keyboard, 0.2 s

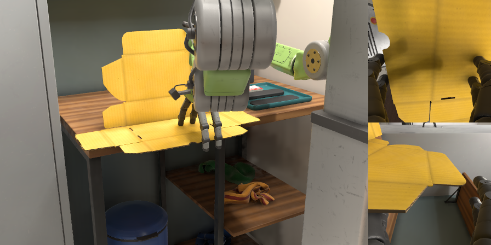R 6 190 1250, -96 -7 -26, 7 -100 1, 126, tips 19 -74 147, 18 74 147, -18 74 147, -18 -74 147. L 35 379 1056, -6 99 14, -43 -15 89, 126, tips 18 74 147, 18 -74 146, -18 -74 146, -18 73 147. Base. Camera 1183, 0 32 95, 100 1 0

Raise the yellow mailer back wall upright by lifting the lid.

R> d6 r1 s14 L> f10 i7 j4 x9
